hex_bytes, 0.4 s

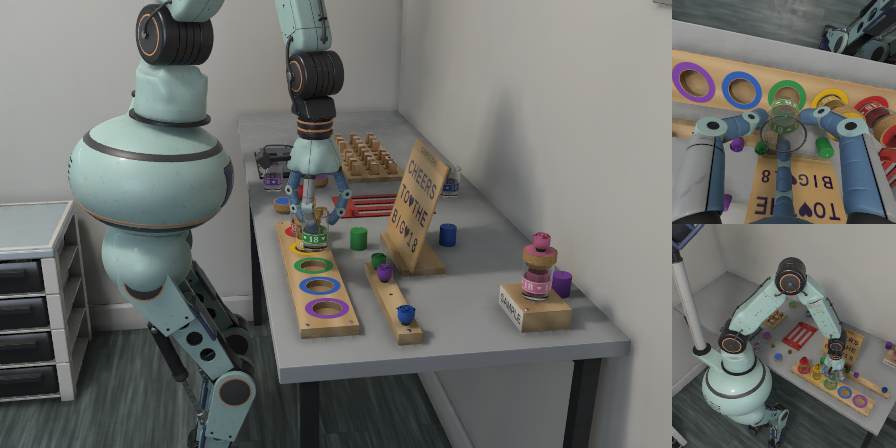R -32 484 1248, 0 100 0, 19 0 98, 42, tips 0 -29 146, 25 14 146, -25 14 146. Base. Camera 594, 0 37 93, 100 -1 0

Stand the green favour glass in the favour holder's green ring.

8488258BA8047F07F8CF6800800800800800800800800800800800800
